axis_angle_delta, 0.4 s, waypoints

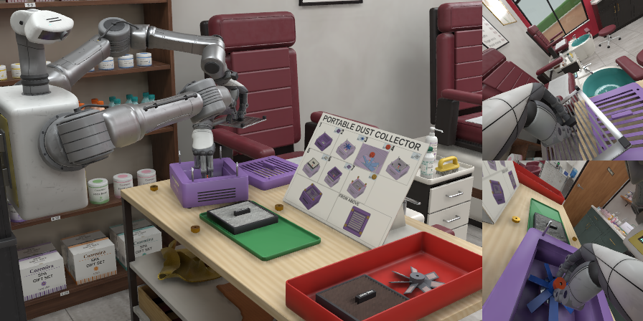R 573 78 63, 0 0 -100, -56 -83 0, 20, tips 16 33 134, 26 69 135, 7 69 135, -11 46 60. L 780 220 203, 0 0 -100, -94 -34 0, 7, tips 16 -37 134, 25 -60 135, 6 -59 134, -11 -47 60. Base. Camera -276 -1427 669, 52 80 -31, 84 -55 -1

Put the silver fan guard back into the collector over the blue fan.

right position: 0.0 0.0 0.1; rotation: 0.00 0.00 -1.00 52.6; gripper: 0.5; thumb: 0.1 1.3 -0.3; index: -0.1 -0.7 -0.2; middle: 0.0 -0.6 -0.2; ring: 0.0 -0.1 0.1
left position: 0.0 0.0 0.1; rotation: 0.10 -0.89 0.45 0.4; gripper: 0.0; thumb: -0.7 -2.0 -0.7; index: -0.2 0.9 -0.3; middle: 0.0 0.9 -0.4; ring: 0.0 0.1 0.0
base: 0.0 0.0 0.1
